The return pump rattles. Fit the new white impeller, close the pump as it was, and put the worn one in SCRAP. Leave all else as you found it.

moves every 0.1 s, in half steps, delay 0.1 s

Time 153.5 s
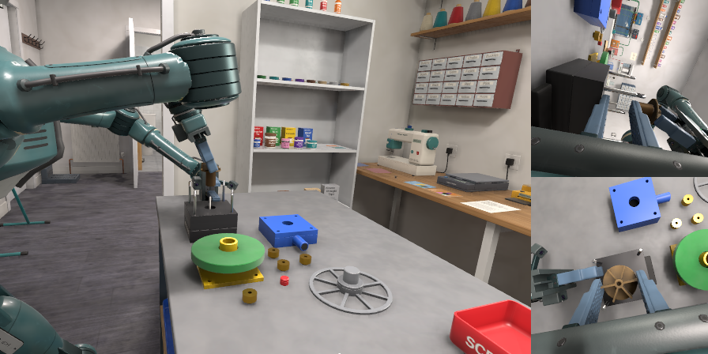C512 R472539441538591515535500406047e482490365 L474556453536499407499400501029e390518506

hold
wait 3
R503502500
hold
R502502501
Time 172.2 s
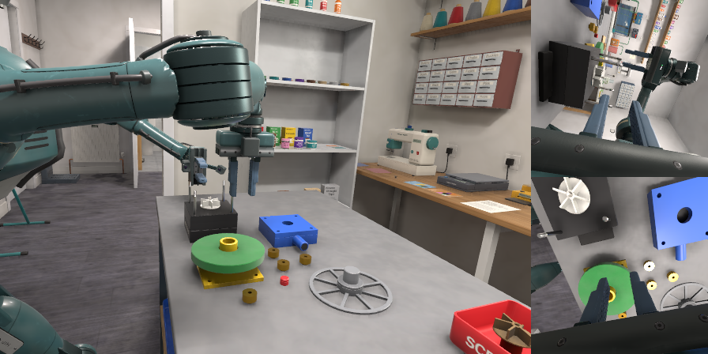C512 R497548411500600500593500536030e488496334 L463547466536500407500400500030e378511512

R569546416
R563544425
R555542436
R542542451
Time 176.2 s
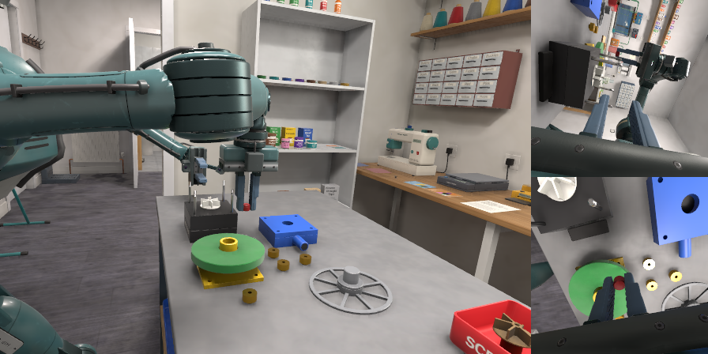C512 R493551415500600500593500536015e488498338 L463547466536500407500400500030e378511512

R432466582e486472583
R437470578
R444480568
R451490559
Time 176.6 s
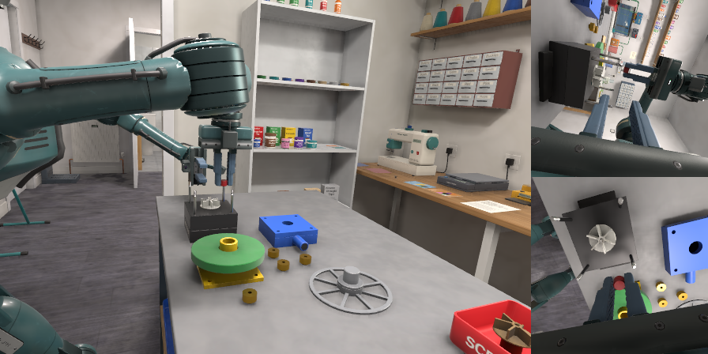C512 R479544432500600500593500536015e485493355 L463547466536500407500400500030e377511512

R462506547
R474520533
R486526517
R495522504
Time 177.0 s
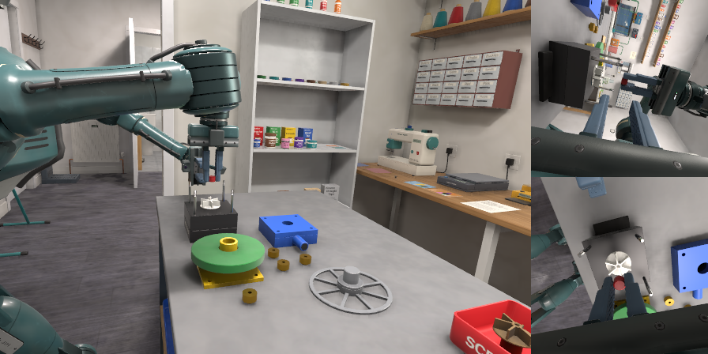C512 R472546441500600500593500536015e482493366 L463547466536500407500400500030e377511512

R500514500
hold
hold
hold
R500510500
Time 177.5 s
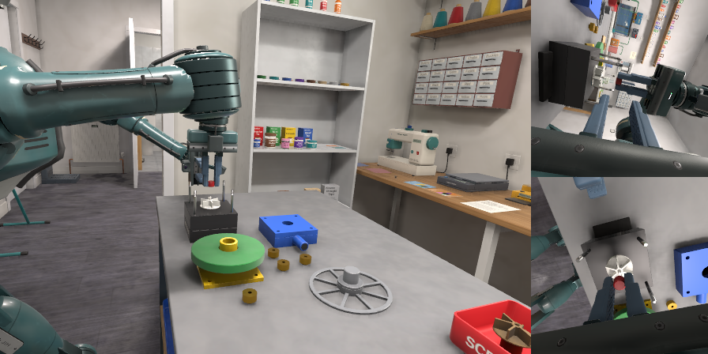C512 R471549441500600500593500536015e482494367 L463547466536500407500400500030e377511512

R500520500
R498524499
R500522500
R500522500
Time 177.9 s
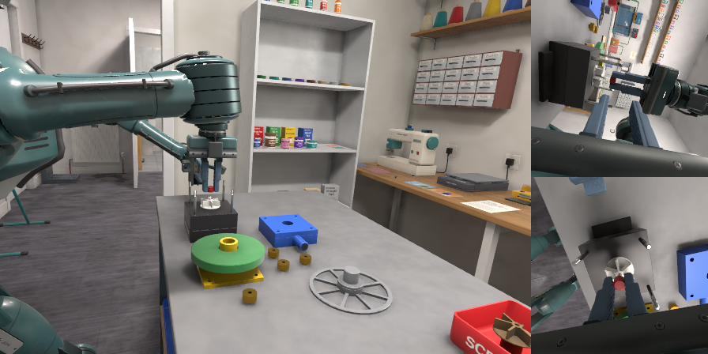C512 R471553441500600500593500536015e483497367 L463547466536500407500400500030e377511512

R500520500
R500516500
R500514500
hold
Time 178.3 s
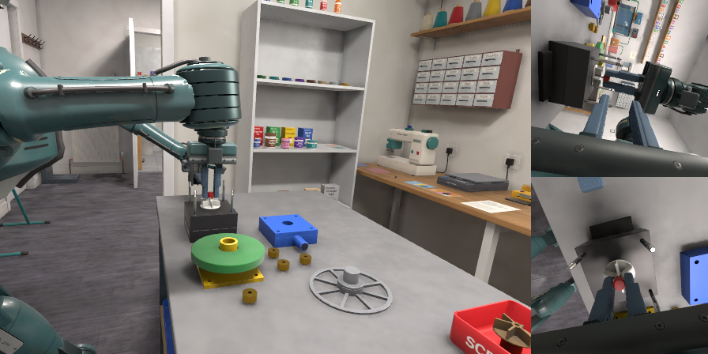C512 R471556441500600500593500536016e483498367 L463547466536500407500400500030e377511512

R500502503501500498500
hold
hold
R499500502500500500514
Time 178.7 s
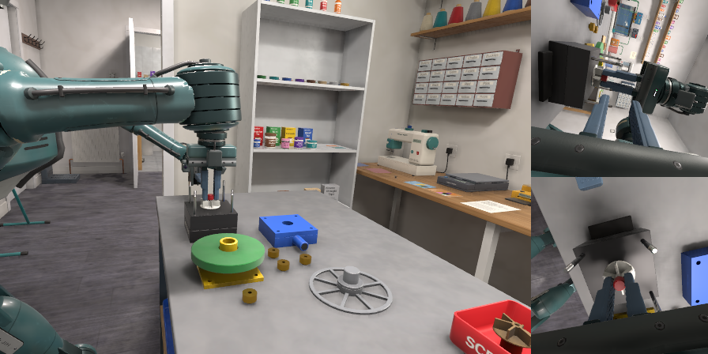C512 R471557441500600500593500536015e483499367 L463547466536500407500400500030e377511512

hold
hold
hold
R500490500
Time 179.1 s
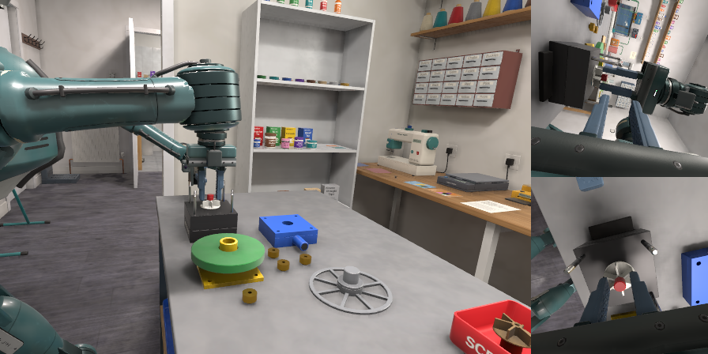C512 R471557441500600500593500536029e483499367 L463547466536500407500400500030e377511512

R500474500
R510456497500500500509
R525444493
R552450485
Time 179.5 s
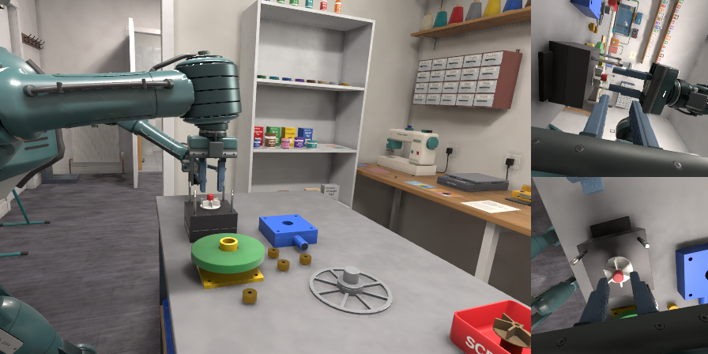C512 R473551441500600500593500536035e483496367 L463547466536500407500400500030e377511512

R583472476
R602494469
R608512468
R604524471
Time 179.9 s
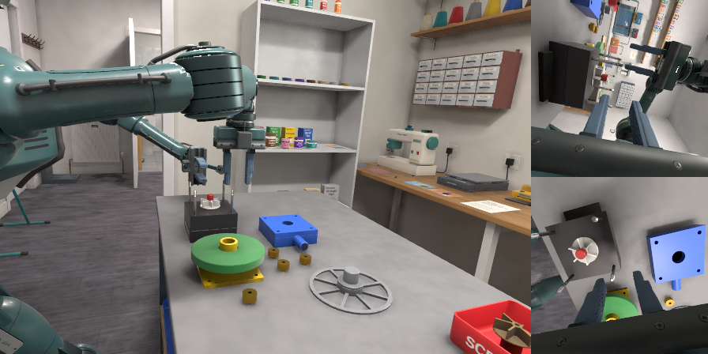C512 R494546435500600500593500536038e485495360 L463547466536500407500400500030e377511512

R601536471
R593542472
R584542474
R574540479
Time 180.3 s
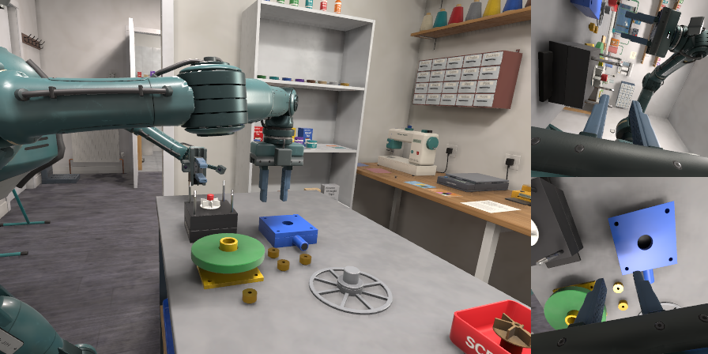C512 R514554429500600500593500536038e486500359 L463547466536500407500400500030e377511512

R563540483
R549538486
R534538490
R521532495
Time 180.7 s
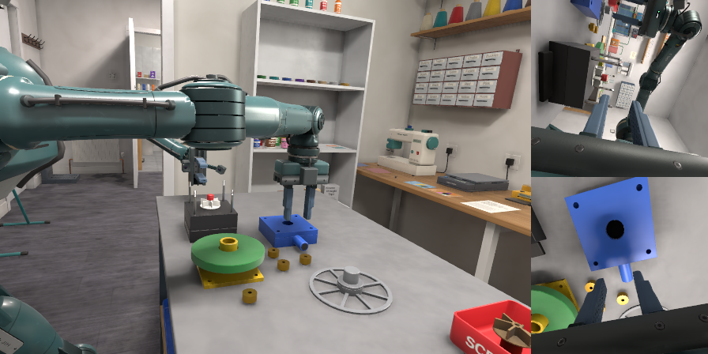C512 R524562426500600500593500536038e485504361 L463547466536500407500400500030e377511512

R508524499
R502512501
hold
R500500500
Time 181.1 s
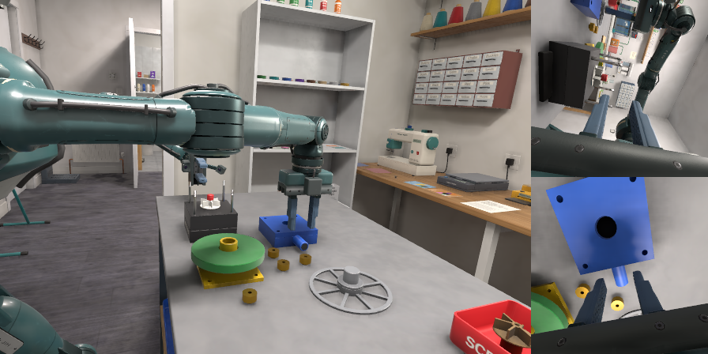C512 R526566425500600500593500536038e485507362 L463547466536500407500400500030e377511512

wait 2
R500516500
R500532500
R498542499
R499540502
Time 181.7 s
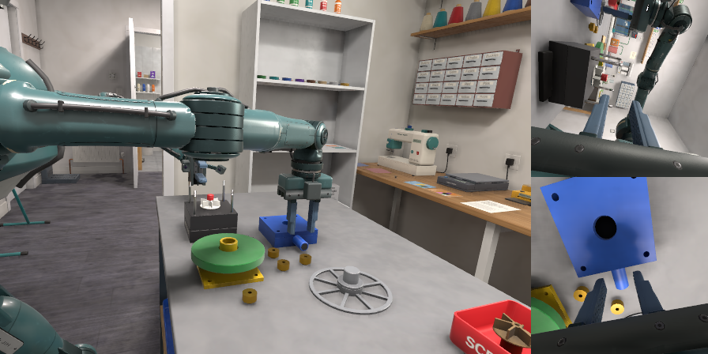C512 R526571425500600500593500536038e485509363 L463547466536500407500400500030e377511512

R499532502
R500520500
R500510500
hold
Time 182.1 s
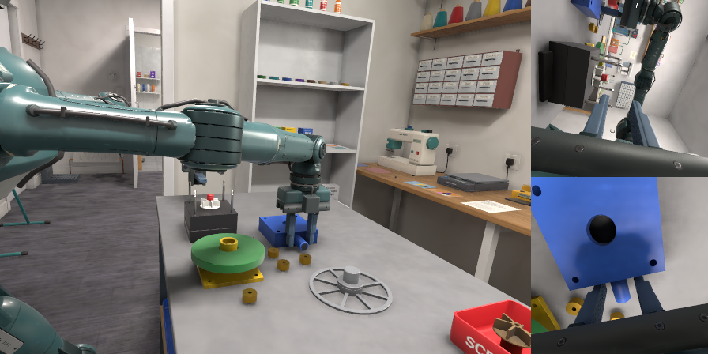C512 R526576425500600500593500536038e484512363 L463547466536500407500400500030e377511512

hold
R500498500500500500461
hold
hold
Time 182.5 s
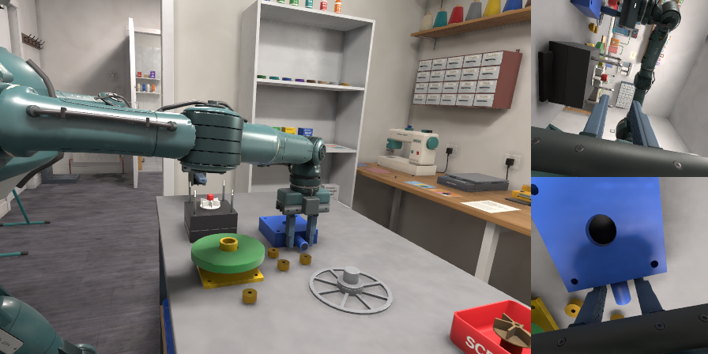C512 R526577425500600500593500536030e484512363 L463547466536500407500400500030e377511512

hold
hold
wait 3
R500488500
R498472499
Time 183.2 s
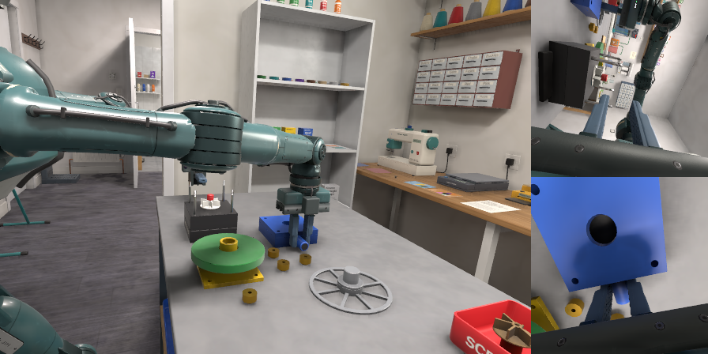C512 R526577425500600500593500536021e484512363 L463547466536500407500400500030e377511512

R493448500502500501500
R483428500
R470412501
R458404500
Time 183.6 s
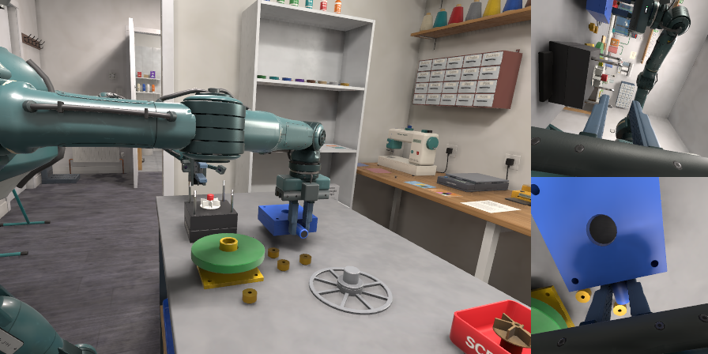C512 R524567425500600500593500536021e485507361 L463547466536500407500400500030e377511512

R448402500
R437408499e501446474
R422422499
R408440499
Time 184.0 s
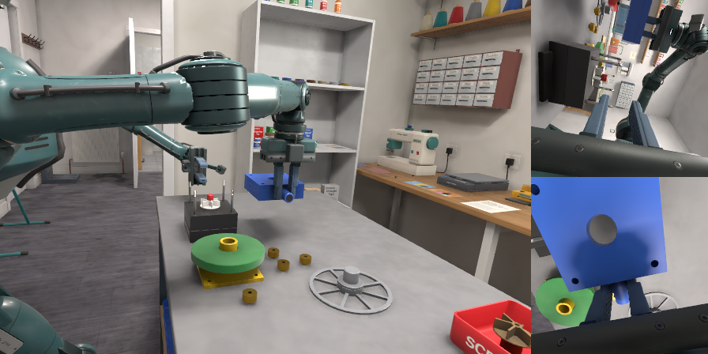C512 R511545425501600500593499536021e486494353 L463547466536500407500400500030e378511512

R404460498
R402476500
R408486499
R418494498
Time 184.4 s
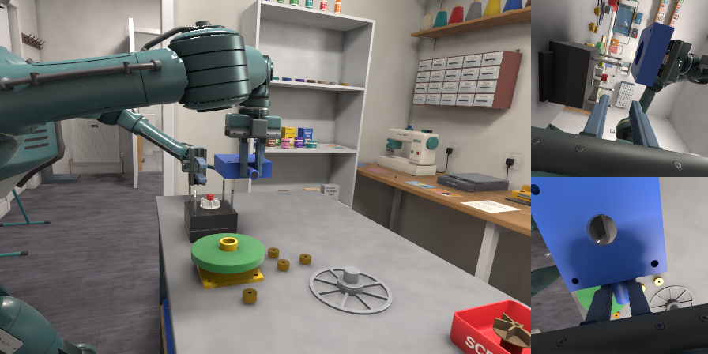C512 R491537425501600500593499536021e486490350 L463547466536500407500400500030e378511512

R436506501
R451518500
R473528500
R492530501
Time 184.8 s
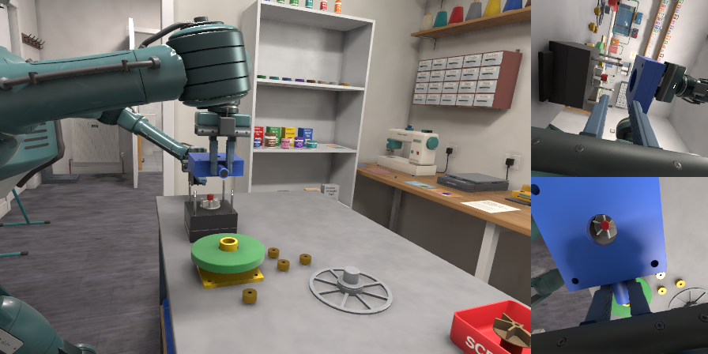C512 R478539425500600500593500536021e486490350 L463547466536500407500400500030e378511512

R499520502
R500506500
hold
hold
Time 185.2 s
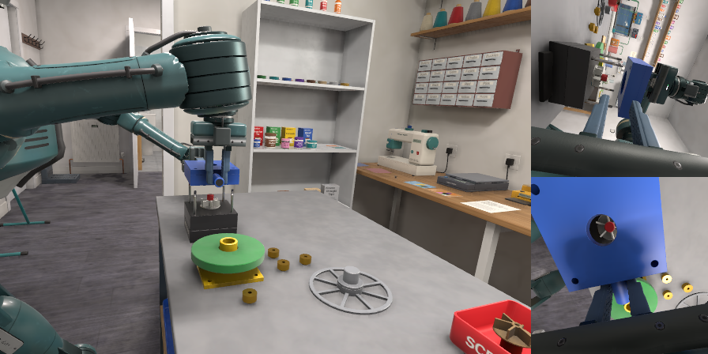C512 R478543425500600500593500536021e486492350 L463547466536500407500400500030e378511512

R502508501
R500518503
R500520500500502500500
R500516500
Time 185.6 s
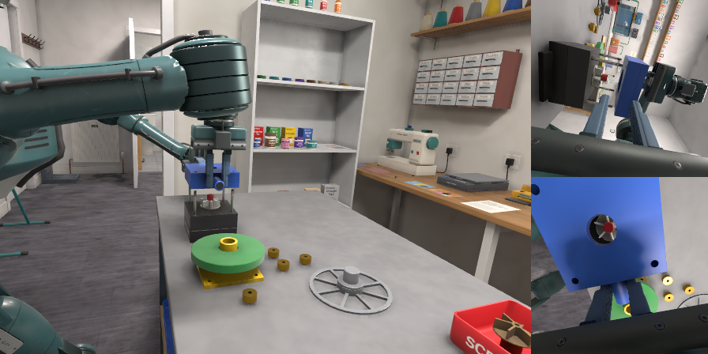C512 R478546425500600500594500535021e487493350 L463547466536500407500400500030e378511512

R500512500
R500508500
R500504500
hold
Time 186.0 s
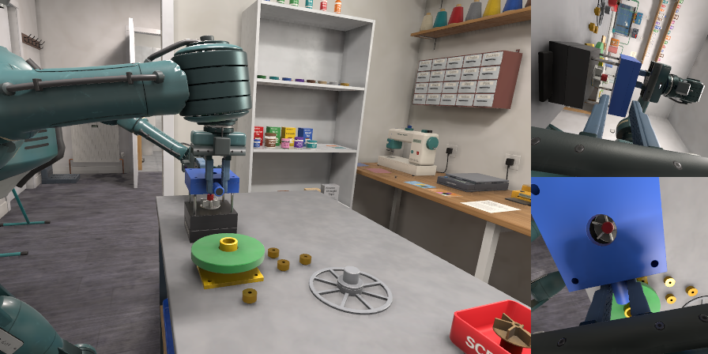C512 R478548425500600500594500535021e487494350 L463547466536500407500400500030e378511512

hold
hold
R499516502
R499536502
R500548500
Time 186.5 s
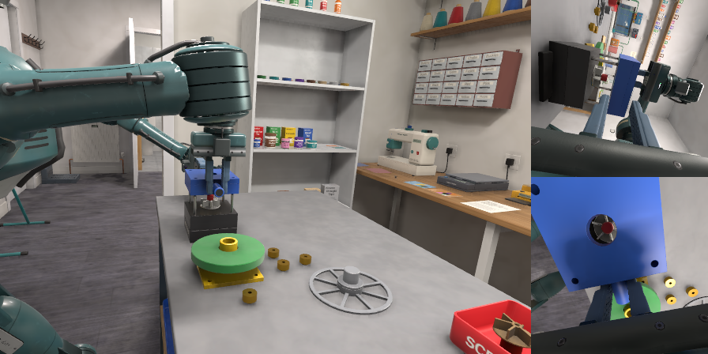C512 R478550425500600500594500535021e487496350 L463547466536500407500400500030e378511512

R500548500e502516501
R500536500
R500524500
R500512500
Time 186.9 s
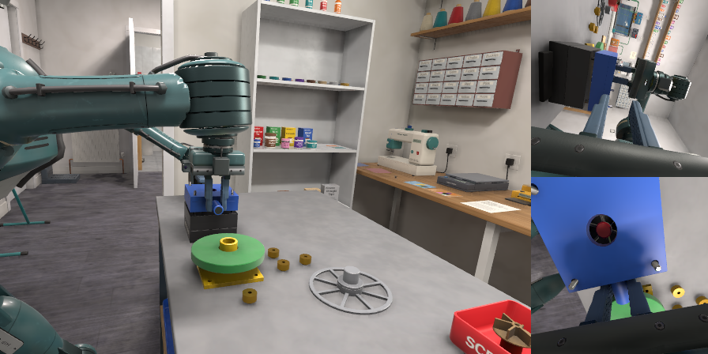C512 R478559425500600500594500535021e487499351 L463547466536500407500400500030e378511512

R500504500
hold
hold
R500504500499500502518
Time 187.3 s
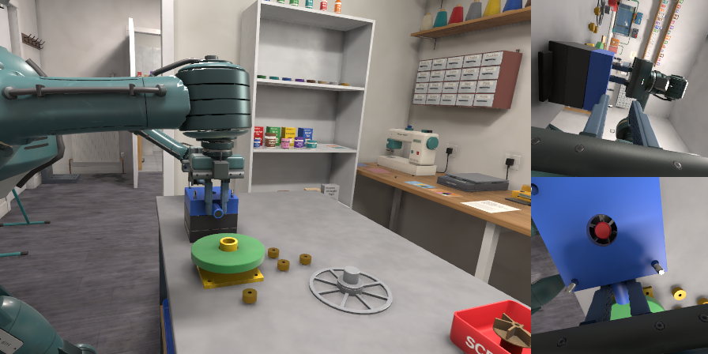C512 R478560425501600500594499535021e487499350 L463547466536500407500400500030e378511512

hold
hold
hold
R500492500
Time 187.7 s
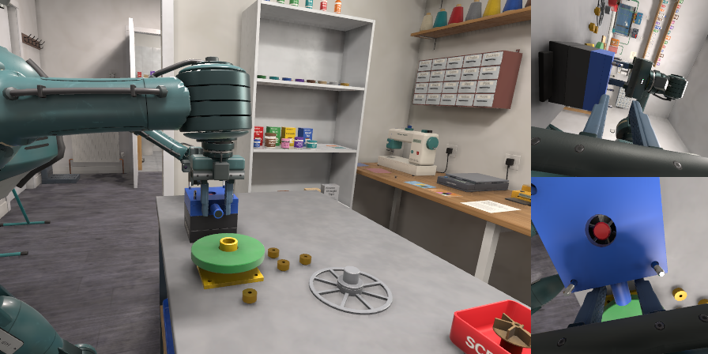C512 R478561425500600500594500535039e487500351 L463547466536500407500400500030e378511512

R500478500
R500462500
R500448500
R508448481500498500513
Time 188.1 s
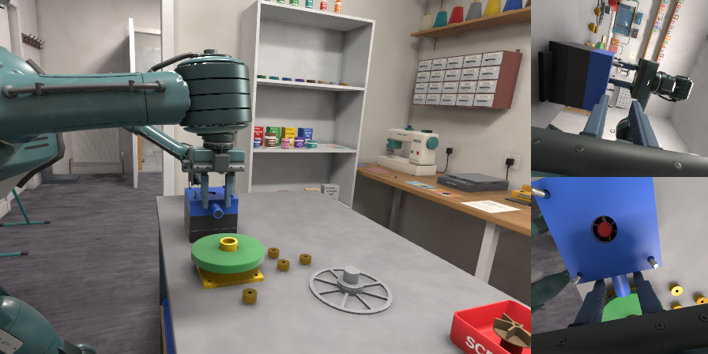C512 R478555425500600500594500535039e487498350 L463547466536500407500400500030e378511512

R520458448500496500500
R530476423502494501500
R531494414500492500500
R530506419500492500500
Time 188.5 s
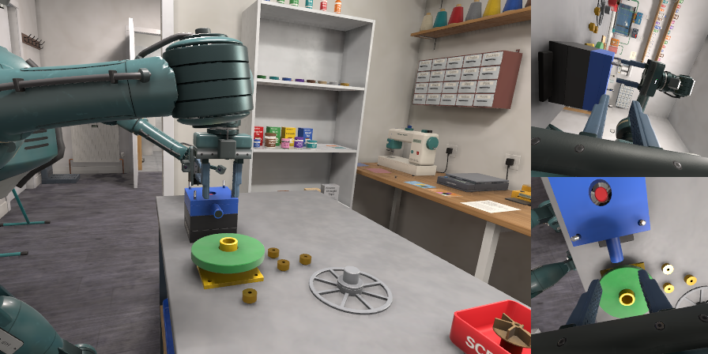C512 R482548413500600501592500538052e488494340 L463547466536500407500400500030e378511512

R526512428499494502500
R523518440499496502500
R517526455500496500500
R511530471500496500500
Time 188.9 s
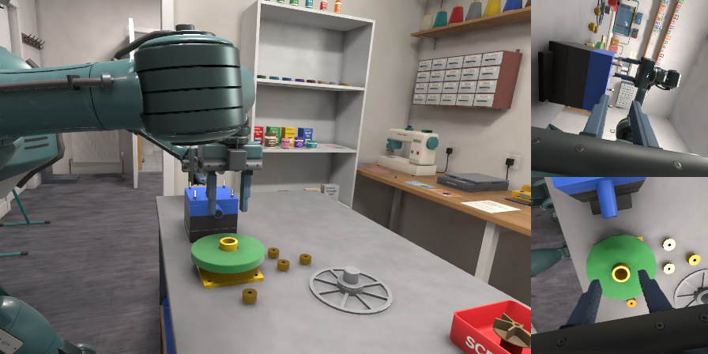C512 R488551399500600501591500542052e487497324 L463547466536500407500400500030e377511512

R504530488
R501520498e500500500
hold
R500500500
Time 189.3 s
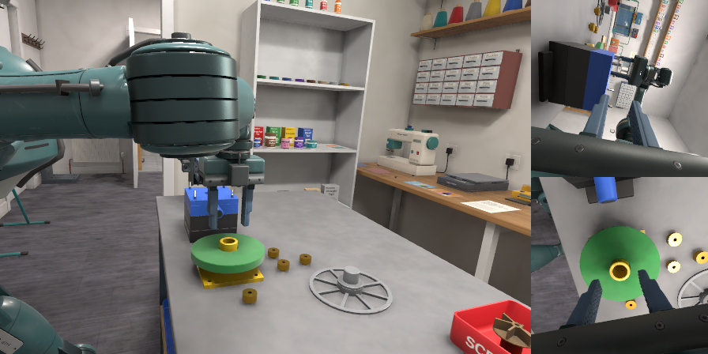C512 R489556396500600501590500544052e486499320 L463547466536500407500400500030e377511512

hold
hold
R502516501
R502532501498502499500
R500542500
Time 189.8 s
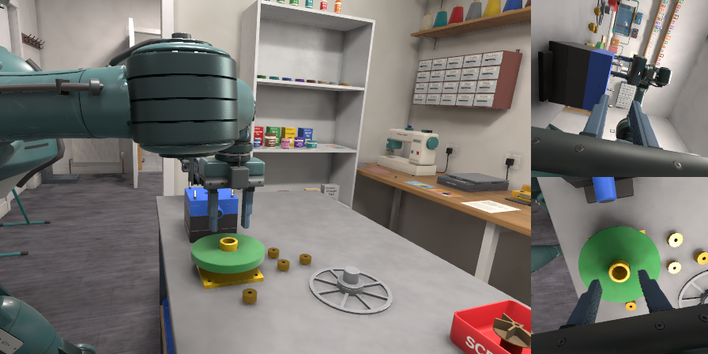C512 R489559396500600500590500543052e486500321 L463547466536500407500400500030e378511512

R500542500
R498532499
R500520500
R500510500
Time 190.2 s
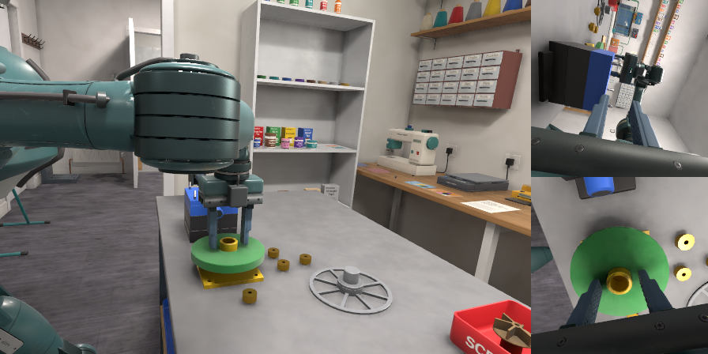C512 R489566396500600500590500543052e487503321 L463547466536500407500400500030e378511512

hold
hold
R500500500500500500460
R500500500500500500460
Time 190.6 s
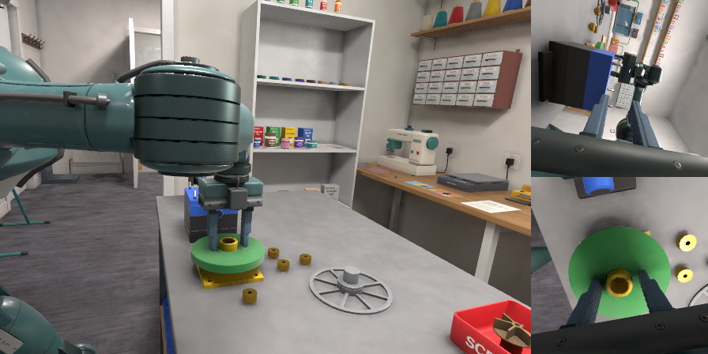C512 R489567396500600500590500543052e487503321 L463547466536500407500400500030e378511512

R500500500500500500460
R500500500500500500461
hold
hold
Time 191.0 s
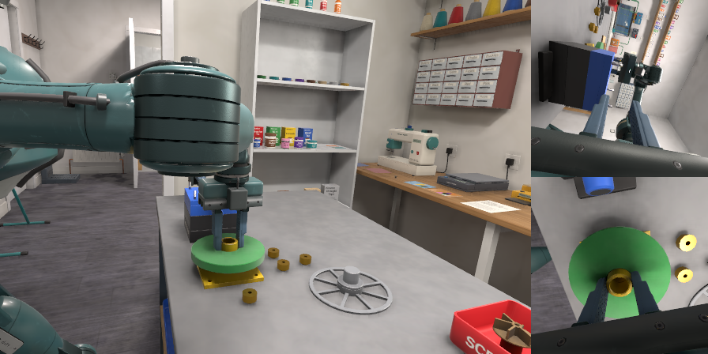C512 R489567396500600500590500543033e487503321 L463547466536500407500400500030e378511512

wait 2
R500488500
R500470500
R500446503
R498426506
R498404510
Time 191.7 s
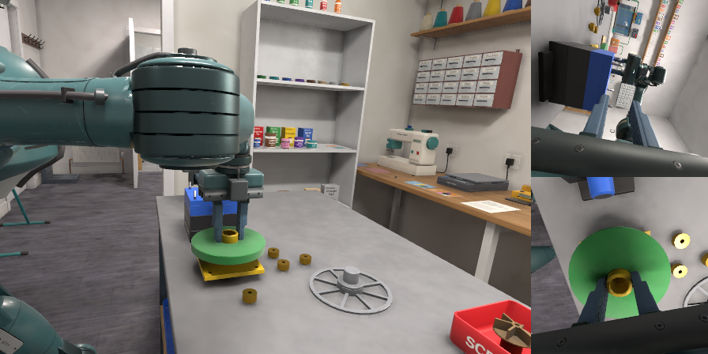C512 R489559396500600500590500543033e486499321 L463547466536500407500400500030e378511512

R495392518e497452518
R484398540e499448543
R475414563e500452566
R469436586e498460589
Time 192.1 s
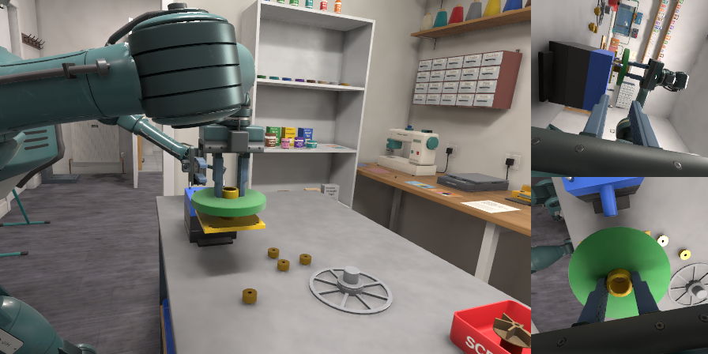C512 R487539401500600500590500543033e486492326 L463547466536500407500400500030e378511512

R464456600e494470599
R460472602e489478602
R462478598e482482598
R467484589e478486590
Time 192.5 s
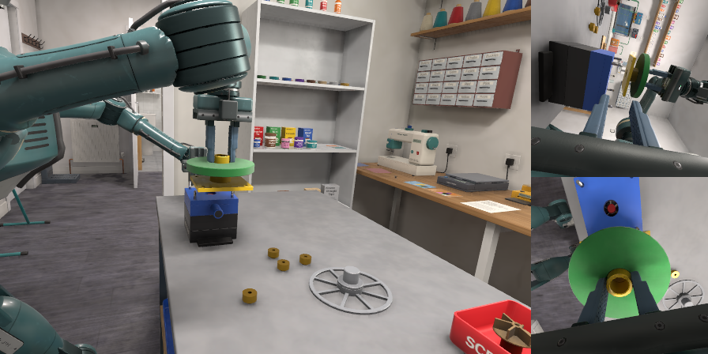C512 R479529421500600499590500543033e485485347 L463547466536500407500400500030e377511512

R471490580e476492579
R475504563e480498559
R481518548
R492528526500498500500
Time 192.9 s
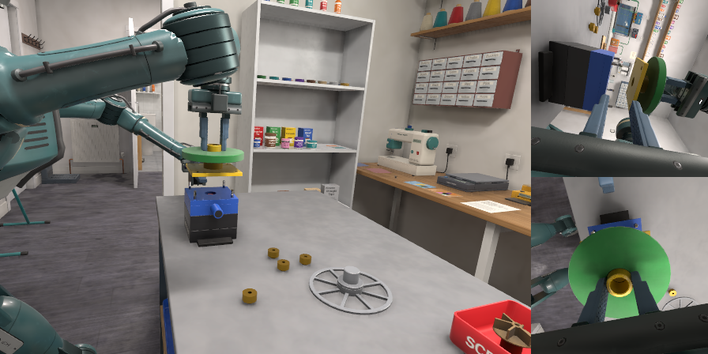C512 R472528439500600500590500543033e480483366 L463547466536500407500400500030e378511512

R499528509
R500518500
R500506497
hold
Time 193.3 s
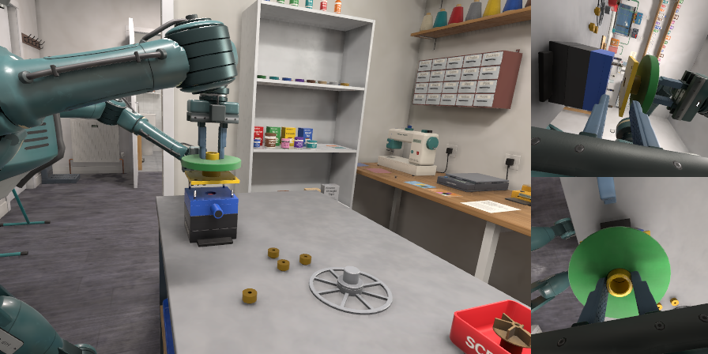C512 R471533441500600500590500544033e480485367 L463547466536500407500400500030e378511512

hold
R501508498500502500500
R501518498
R501520498
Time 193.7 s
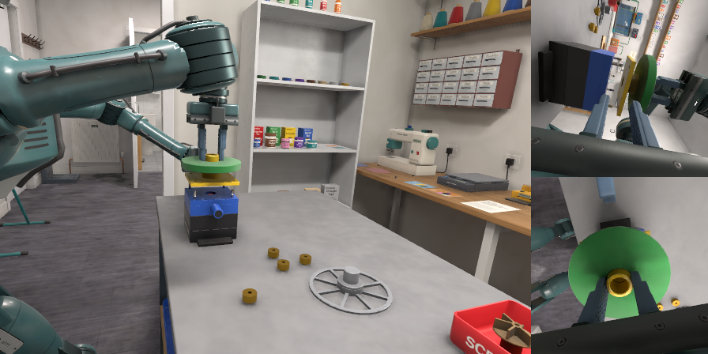C512 R472534441500600499590500543033e480486367 L463547466536500407500400500030e378511512

R500516500
R500512500
R498510499502500501500
R500512500500500500500
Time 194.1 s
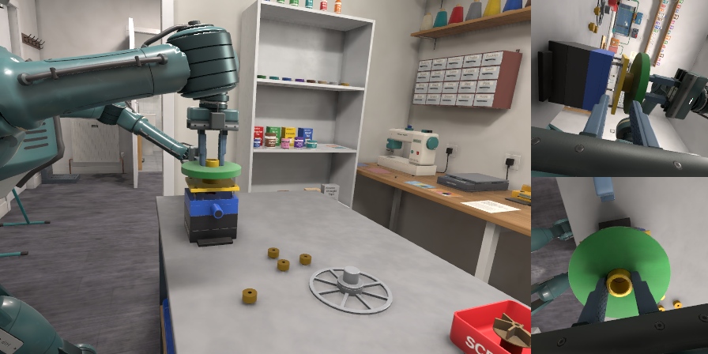C512 R472536441500600500591500542033e481487366 L463547466536500407500400500030e378511512

hold
hold
hold
R500506500
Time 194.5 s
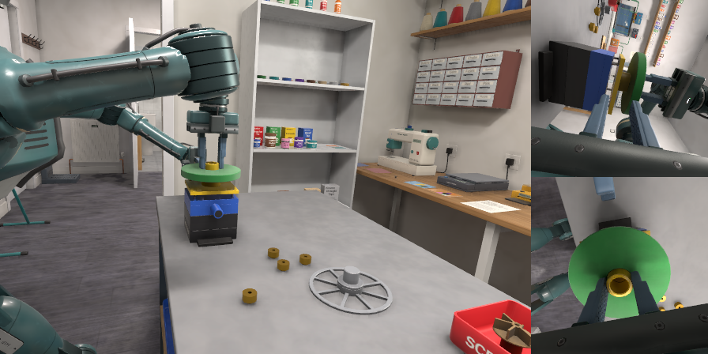C512 R472538441500600500590500543033e481488366 L463547466536500407500400500030e378511512

R500516500
R500518500
R502512501
R502506501
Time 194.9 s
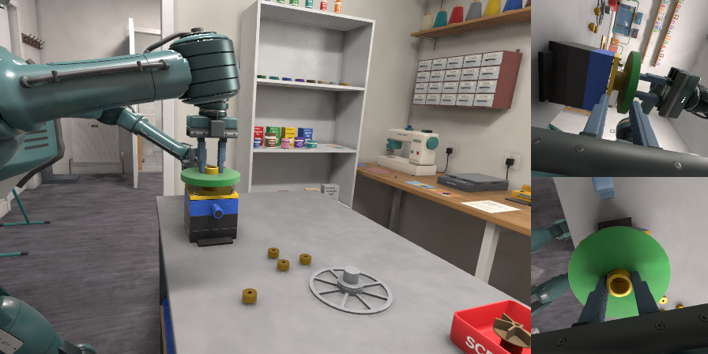C512 R472541441500600500590500543033e481489366 L463547466536500407500400500030e378511512

hold
hold
hold
R500500500502500501519
hold
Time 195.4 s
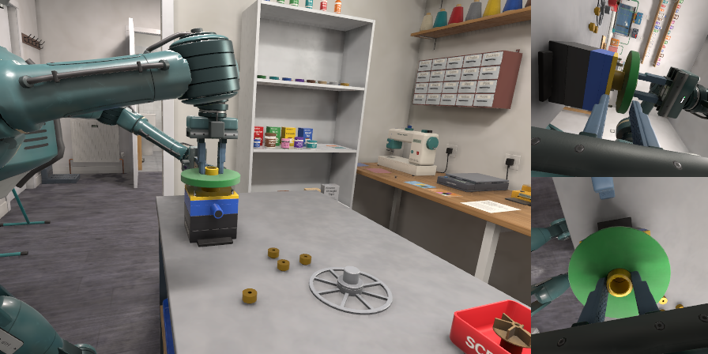C512 R471541441500600500590500543033e481489367 L463547466536500407500400500030e377511512

hold
R500500500
R500498500
R500482500 L503492492
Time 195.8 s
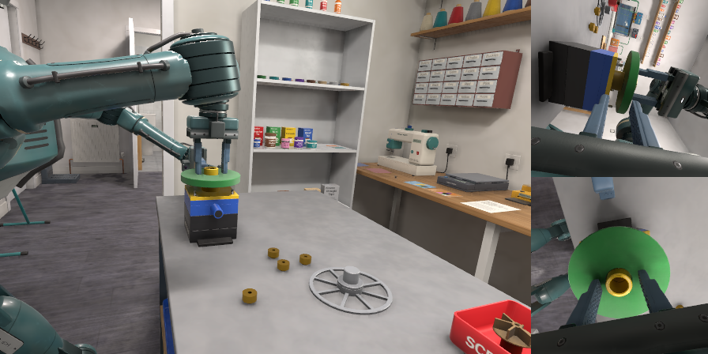C512 R472541441500600500590500543052e481489366 L463547466536500407500400500030e378511512

R505466496500502500483 L508484481
R527462480500508500500 L511480471e508486499
R555472460500514500500 L513480465e511486498
R581494444500518500500 L517488455e515494496
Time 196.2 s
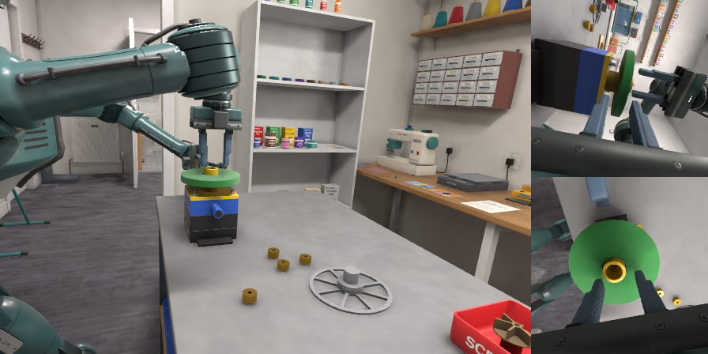C512 R477534437500600500593500538035e482487362 L465544460536500407500400500030e379509512

R593518434500520500500 L520494451e519498494
R593544434500520500500 L518498457
R585566438498520499500 L514500466
R573576449498518499500e514534456 L507502483
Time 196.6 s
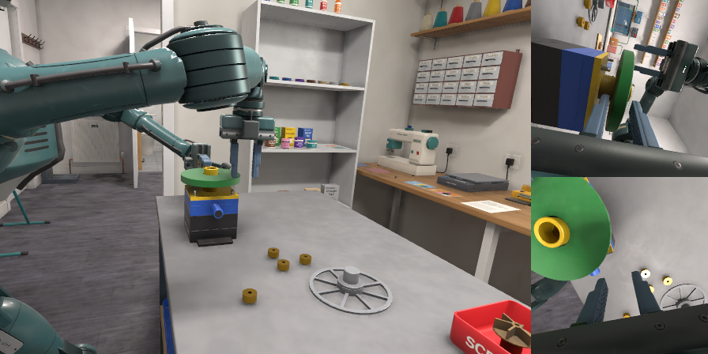C512 R497542423500600500597500523035e486492348 L469543451536500407500400500030e383509511

R563580456500518500500e511534464 L502500494500500500484
R553574464500516500500e507532473
R542568468500514500500
R529558479500512500500
